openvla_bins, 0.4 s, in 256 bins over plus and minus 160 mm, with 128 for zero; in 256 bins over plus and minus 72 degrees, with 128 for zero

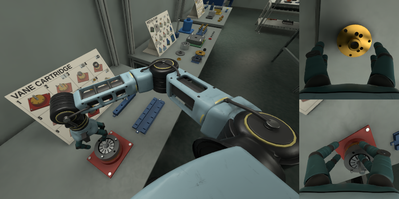R -230 166 489, 1 64 76, 87 -38 32, 46, tips 18 -31 131, 19 31 131, -19 31 131, -19 -31 131. L -581 479 280, 0 65 76, 18 -75 64, 112, tips 18 66 131, 19 -66 132, -19 -66 132, -19 66 131. Base. Camera 572, 0 -65 -76

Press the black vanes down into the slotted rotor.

129 128 126 128 128 128 104 128 128 128 128 128 128 128 128 128 128 128 128 128 128 128 128 128 128 255 128 128 128 128 128 128 128 128 128 128 128 128 128 128 128
